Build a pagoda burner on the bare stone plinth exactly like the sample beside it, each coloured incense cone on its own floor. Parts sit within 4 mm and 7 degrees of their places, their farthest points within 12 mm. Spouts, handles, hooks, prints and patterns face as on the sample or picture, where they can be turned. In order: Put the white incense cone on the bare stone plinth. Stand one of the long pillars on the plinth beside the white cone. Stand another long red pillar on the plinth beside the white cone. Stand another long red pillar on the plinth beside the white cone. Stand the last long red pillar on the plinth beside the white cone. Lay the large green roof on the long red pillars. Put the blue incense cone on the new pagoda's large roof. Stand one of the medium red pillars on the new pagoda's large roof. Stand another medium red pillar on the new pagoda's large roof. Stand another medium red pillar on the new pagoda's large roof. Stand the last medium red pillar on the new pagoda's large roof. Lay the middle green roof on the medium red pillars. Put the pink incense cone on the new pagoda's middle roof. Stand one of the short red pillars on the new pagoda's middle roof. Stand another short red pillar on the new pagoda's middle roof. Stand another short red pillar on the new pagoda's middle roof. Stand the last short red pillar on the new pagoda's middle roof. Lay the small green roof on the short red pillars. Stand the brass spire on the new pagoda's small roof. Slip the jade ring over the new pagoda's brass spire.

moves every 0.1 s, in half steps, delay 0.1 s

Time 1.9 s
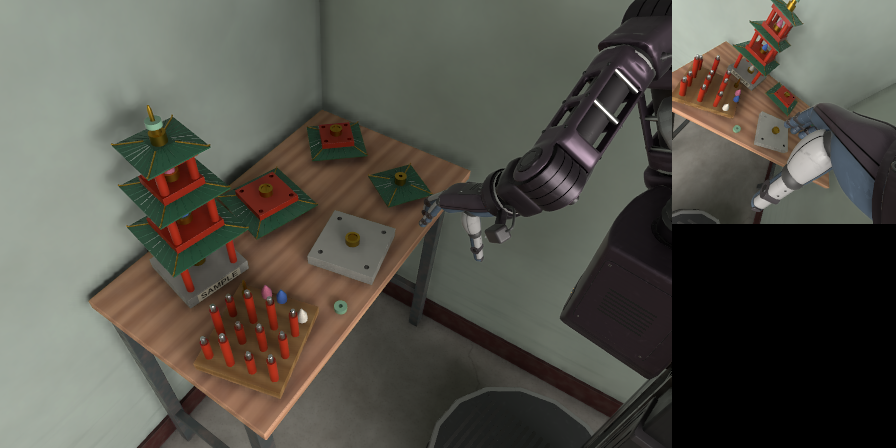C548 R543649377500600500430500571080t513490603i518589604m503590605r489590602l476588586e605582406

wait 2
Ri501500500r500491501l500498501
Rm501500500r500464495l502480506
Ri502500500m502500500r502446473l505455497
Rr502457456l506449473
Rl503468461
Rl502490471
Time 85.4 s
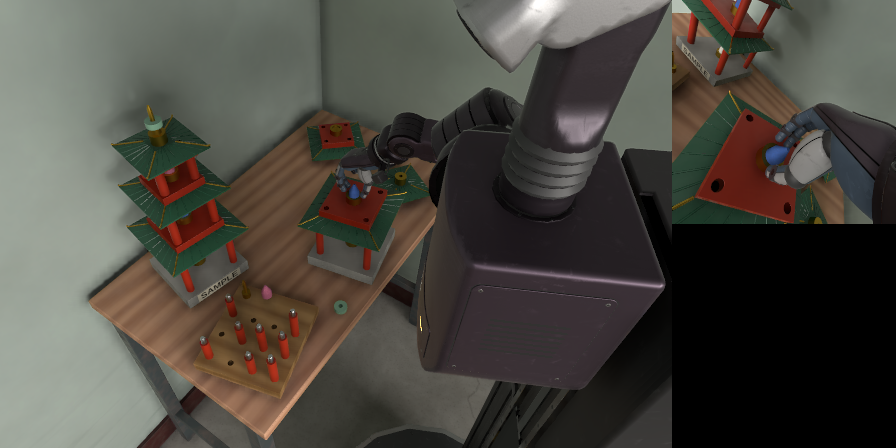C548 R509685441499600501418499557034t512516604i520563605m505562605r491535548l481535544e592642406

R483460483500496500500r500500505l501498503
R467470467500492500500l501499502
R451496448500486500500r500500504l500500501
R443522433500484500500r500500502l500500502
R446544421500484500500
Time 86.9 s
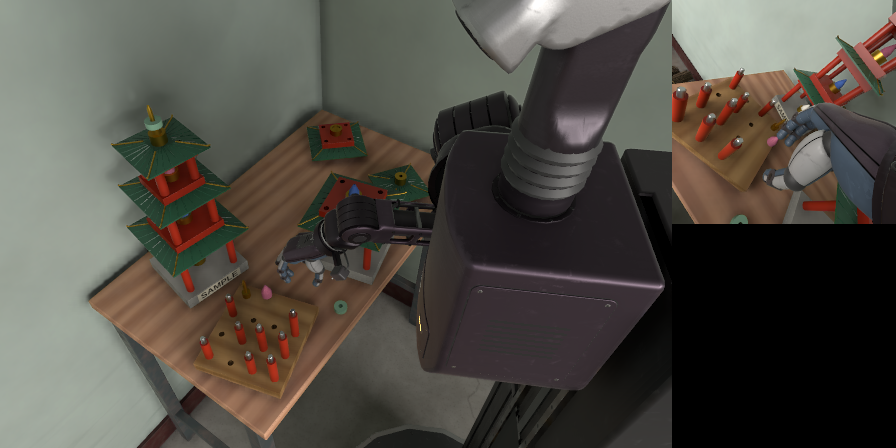C548 R482695389499600500403499526039t512513604i520565605m505565605r492534556l482533550e571664394

R484536469498492499500
R495528490
R499518497
hold
hold
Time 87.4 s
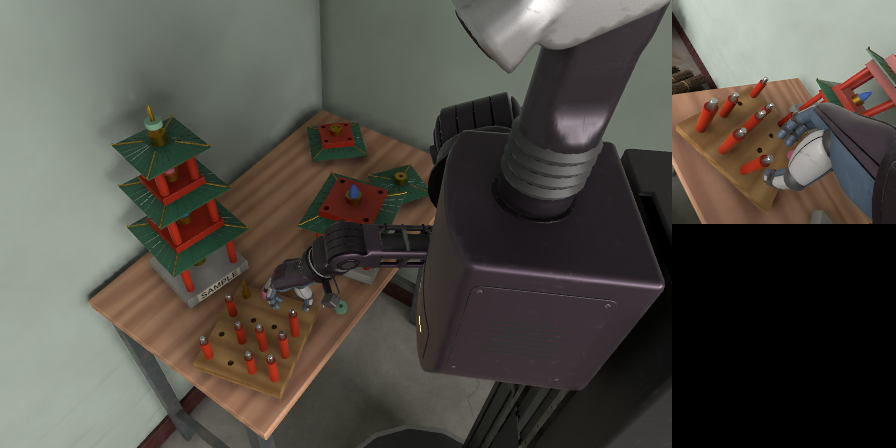C548 R479702382500600500402500520039t512513604i520565605m505565605r492534556l482533550e567666390

hold
hold
R499502497
Re502490501
Re503480499
Re505472498
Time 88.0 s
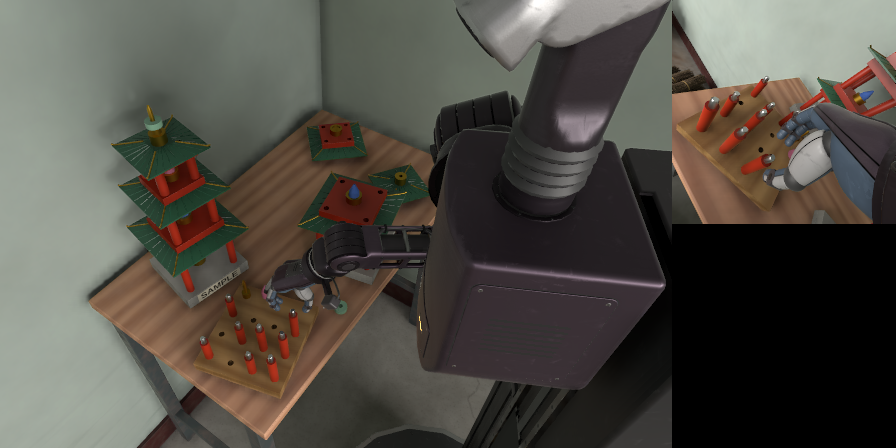C548 R479702382500600500402500520039t512513604i520565605m505565605r492534556l482533550e567666390

Re504470495
R498502499e504466495
Re503460492
Re503456492
Re501456492
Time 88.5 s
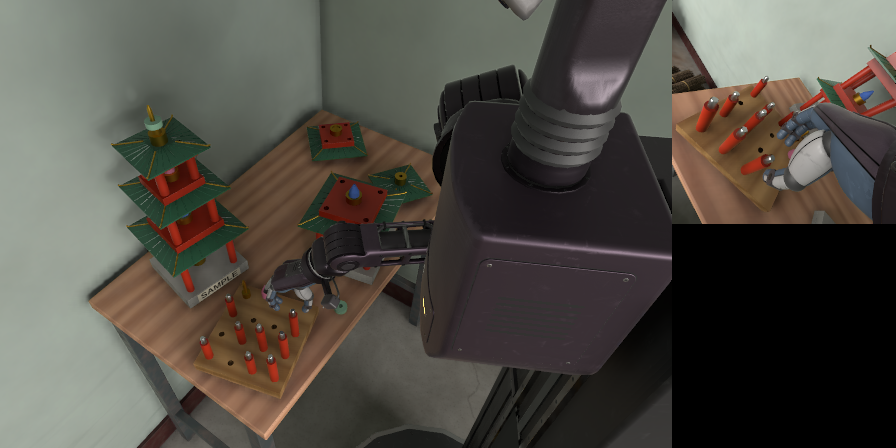C548 R478702382500600500402500520039t512513604i520565605m505565605r492534556l482533550e568658389

Re499456491
Re499458491
Re496460492
Re496462492
R501498498e496466492
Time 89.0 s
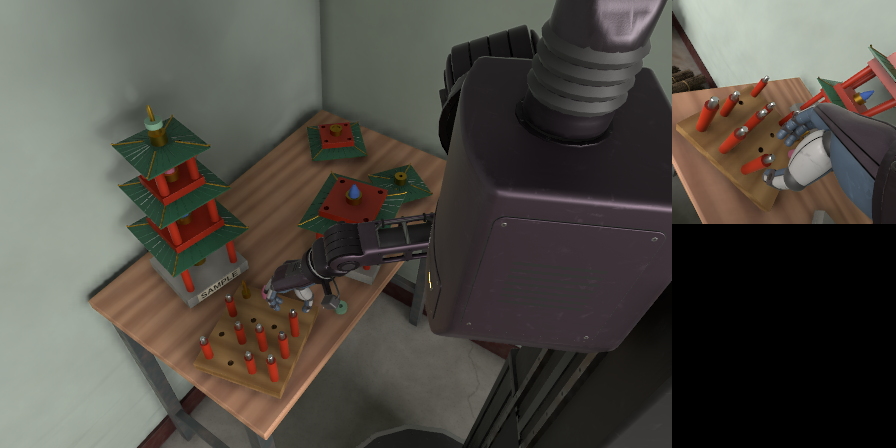C548 R478702382500600500402500520039t512513604i520565605m505565605r492534556l482533550e567648387

Re496472494
R499498497e497478497
Re497484497
R498498499
hold
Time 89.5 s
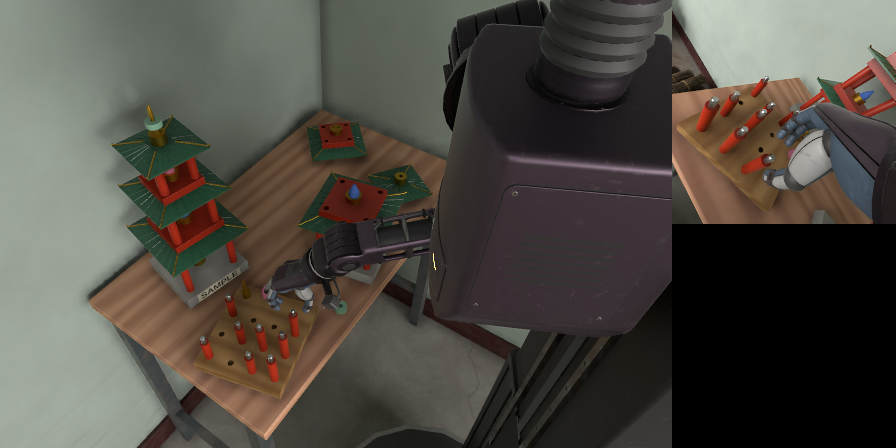C548 R479702382500600500402500520039t512513604i520565605m505565605r492534556l482533550e566641385

hold
hold
R501516498t500505500i500495500m501496500
R501534498t500512500i500488500m501489500
R499546496t500512500i500488500m500489500
R499546497t500511500i500490500m500489500
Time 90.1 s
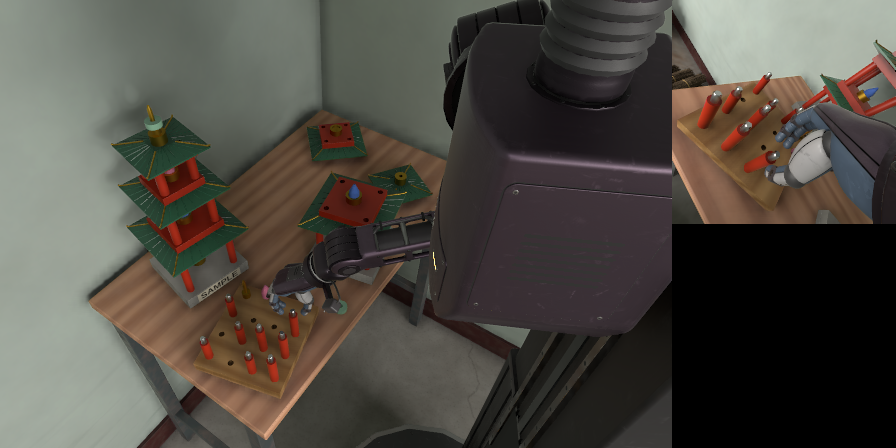C548 R479706382500600500402500520024t512520604i520558605m506558605r492534556l482533550e566642385

R499538497t501503499i500498499m500499499l500500499
R501528498t500502500i500497500m500497500l501500500
R501514498m500499500
Rt501506498i499496499m500496499r500500498l500500499
R498500499t501511496i499495498m500495498l500500498
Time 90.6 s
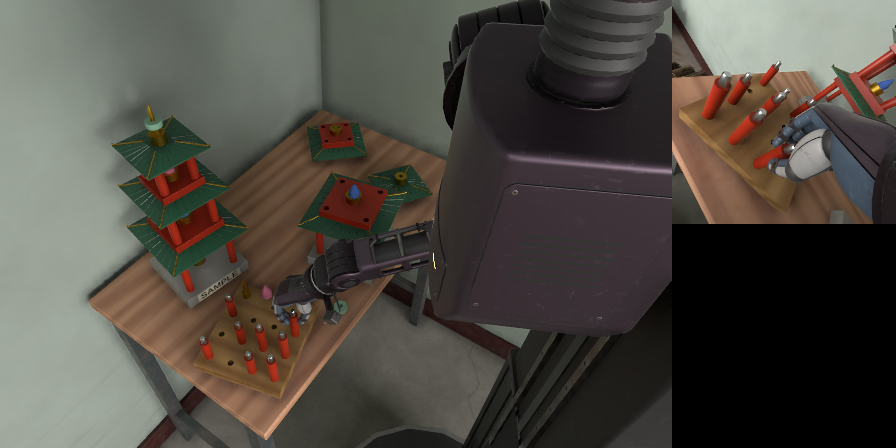C548 R479713382500600500402500520012t513526604i520551605m505552605r492534556l482533550e563643383

Rr500500497
R498494499m499495498l501500498
R500486500i499495498r500500498l501500498
R500470500r500500498
R501454504502504501500t500509498i499495499r500500498l500500498
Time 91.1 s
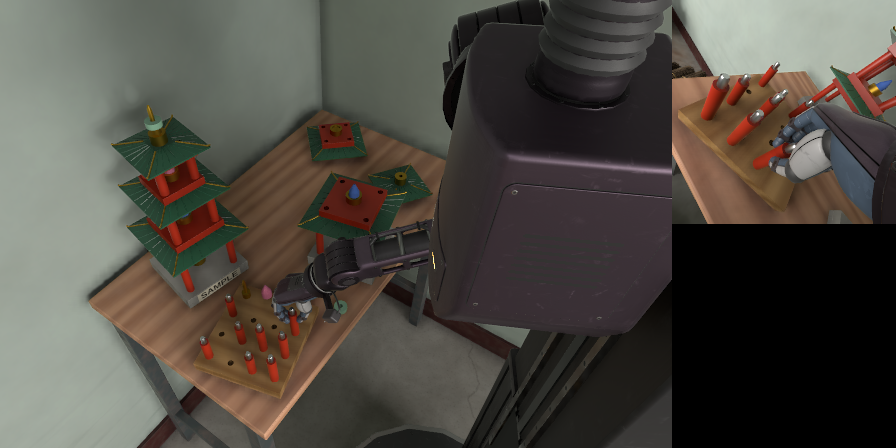C548 R479712382500600500402500520010t513528603i520550605m505551605r492534552l483533547e563643383

R505438527502512501500
R511430553500520500500r500500498l500500498
R515426576500524500500
R518428587499526502500
R517430593499526502500t500510497i500494498m500494498r500501498l500501499
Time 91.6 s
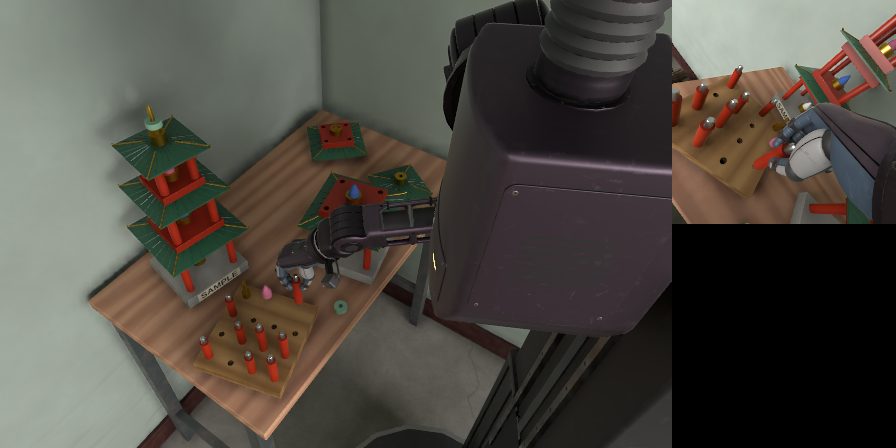C548 R481696393499600500406499533010t513528604i519550605m505551605r492534549l482533545e569640387

R519430594499528502500
R521428595502528501500
R524428592502528501500
R529428591502526501500e518468545
R533432593502526501500
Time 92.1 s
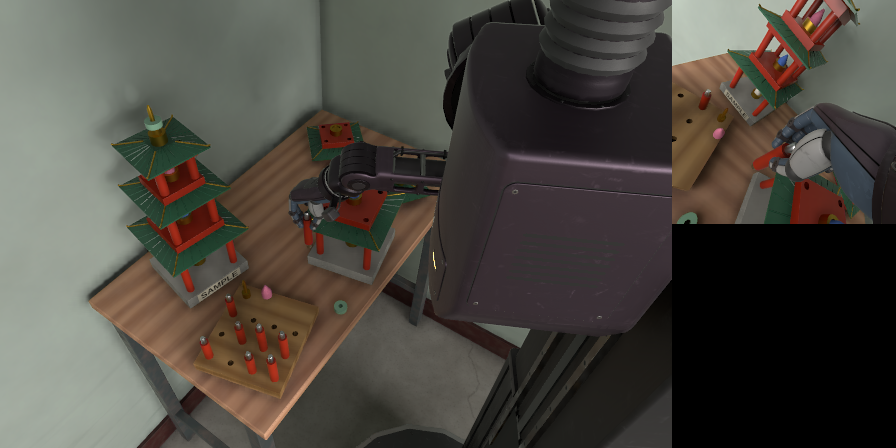C548 R486679416498600500416498554009t512528604i520549605m505551605r492535548l482534544e574634396

R538440596502526501500
R541452600503526499500
R542464600503526499500
R545476599503524499500
R541494591502522501500
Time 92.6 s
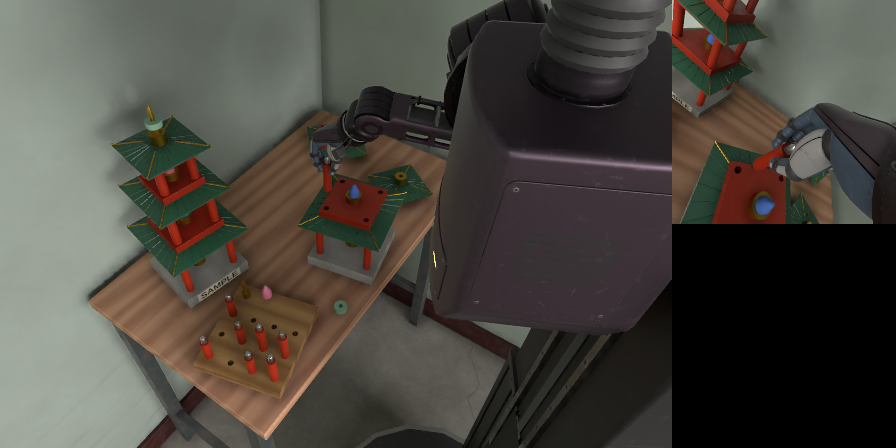C548 R496667441498600502429497571009t512528604i520549605m505551605r492535548l482534544e579627405

R537510579502520501500
R525524556502516501500
R511530527503510499500
R504528508501506498500
R498516499
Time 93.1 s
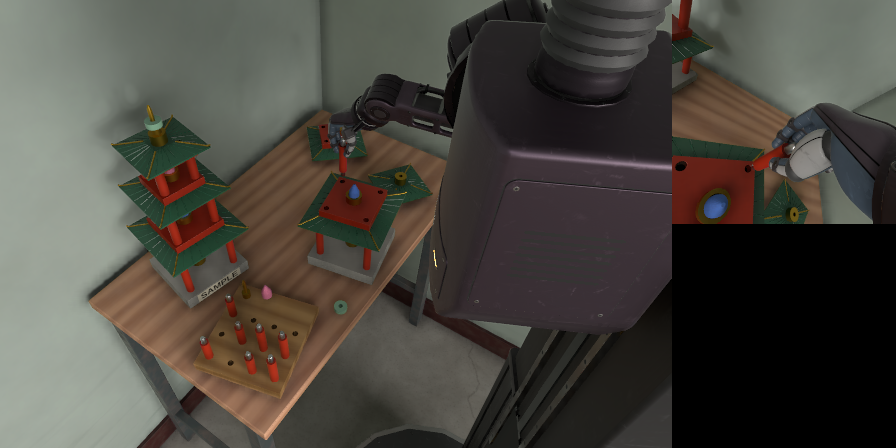C548 R503671456498600502439497579009t512528604i520549605m505551605r492535548l482534544e579625407

hold
R499502497
R499500497
hold
hold
R497500497t502510497i498496499r499501499l500501499
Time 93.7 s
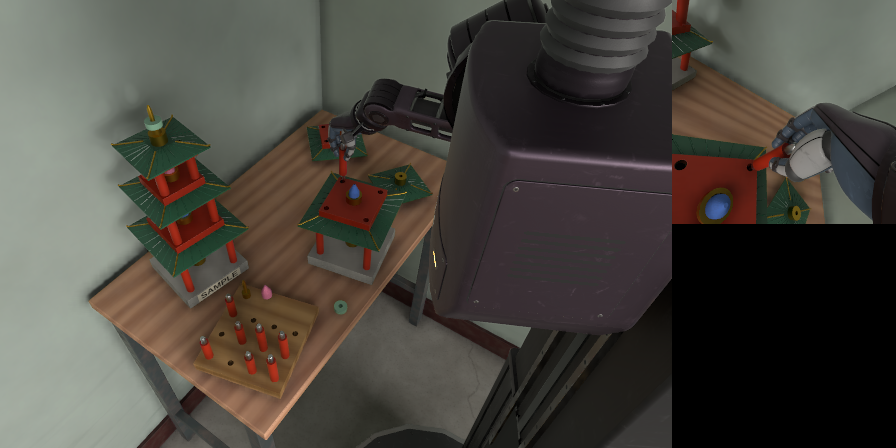C548 R503673456498600502440497580009t512528604i520549605m505551605r492535548l482534544e579626406

R496500494
R498504495
R497506497
R499510497
R499512497
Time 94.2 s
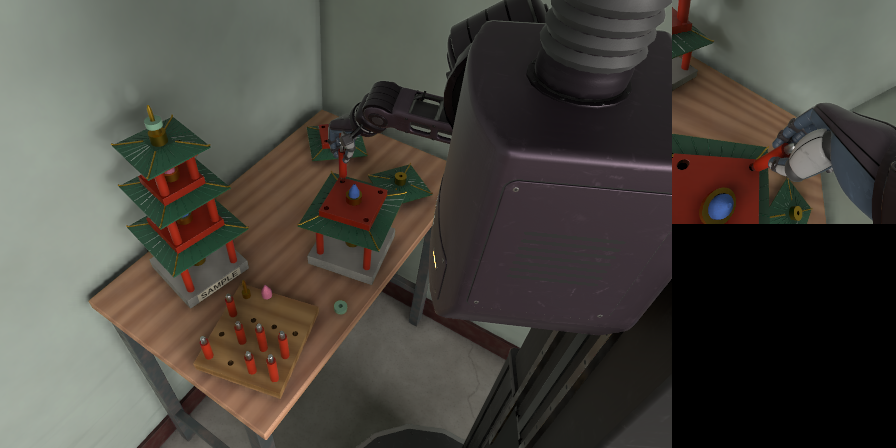C548 R502674455498600502440497580010t513528604i519550605m505551605r491535547l482535543e578626406

hold
hold
hold
R498512499t500516494i499492497m500492496r500501500
R498522499t501518494i499491497m500491496
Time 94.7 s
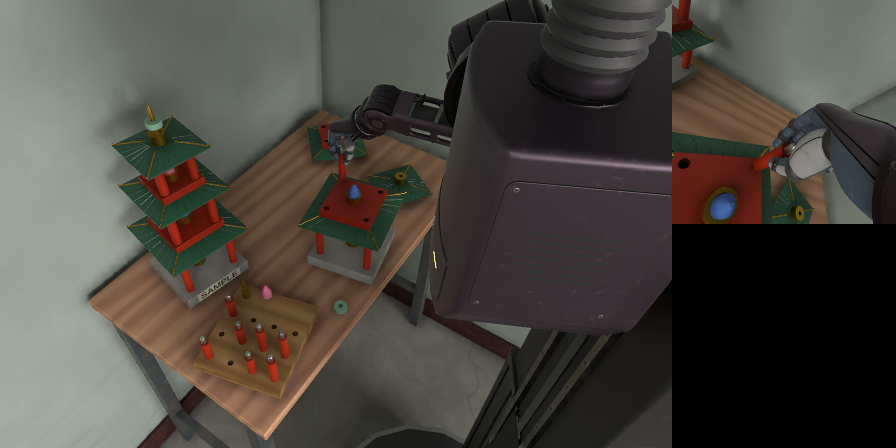C548 R503675455498600502440497580009t513528604i519550605m505551605r491535547l482535543e578627405

R498528499t501518493i499491497m500490496
R501526498500500500500t501519493i498491497
R501520498
Rt501518493
hold
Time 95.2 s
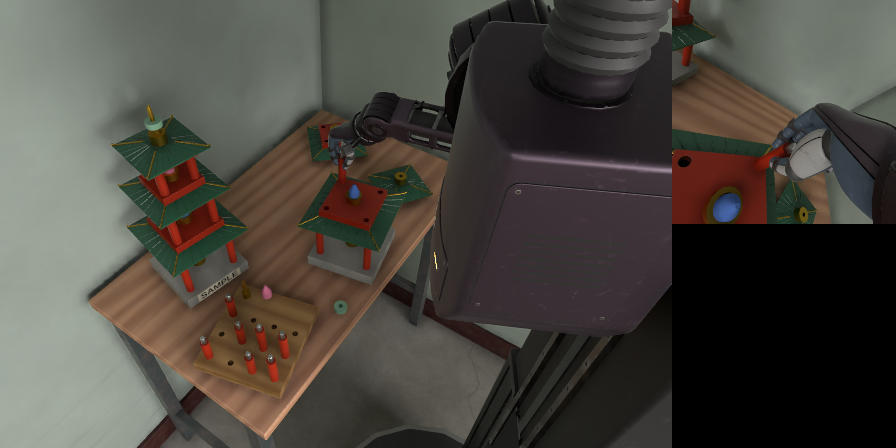C548 R502679455497600503440496580008t512529604i519549605m505551605r491536547l482535543e577628404

Rt501516494i499492497m500491496
hold
Rt501508498i499496499m500495499
R499504497t500501500i499500500m500500501
R499496497t500498500i500503500m500502500
R498490499t500496500i500504500m500504500
R498476499t500490500i500512500m500511499r500500501l500500501
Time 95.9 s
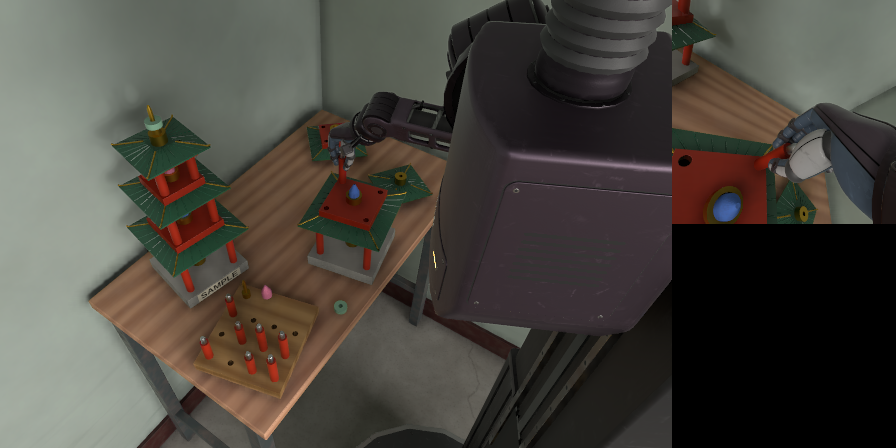C548 R502679455498600502440497580013t512526604i519551605m505552605r491536547l482535543e577628404

R499460497t500486500i500514500m500513500r500500503l501498502e511482517
R497448490500496500500t500490500m500509500r500497504l500498504
R490442480500488500500t500495500r500499503l500499503
R483452460500478500500r500498503l500500502
R472478437500470500500r500499503l500501503
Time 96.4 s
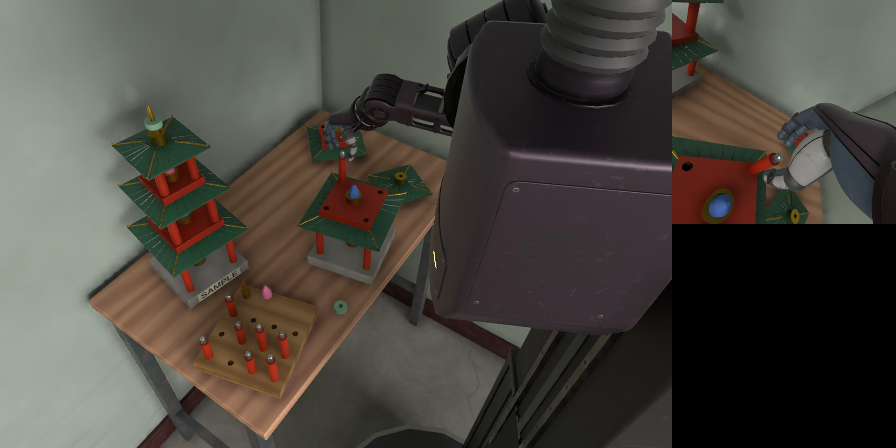C548 R502668453498600502436497577039t512513604i519565605m505565605r491534551l481533546e580624408

R467504416499464497500
R462520405499462497500r500500502l501500501
R463528402498460499500l501500501
R462532399500460500500r500500501
R466530400500460500500r500500501l500500501
